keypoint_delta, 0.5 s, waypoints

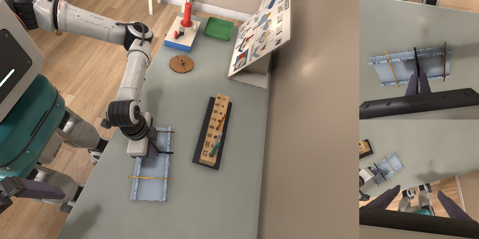R -266 424 5, 6 99 8, -67 10 -73, 128. L -46 640 227, 24 97 -2, 4 1 100, 6. Base. Camera 678, 6 87 49, 100 -7 0

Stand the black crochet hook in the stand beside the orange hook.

R500500500 L583384564445502423461490439 B500500500
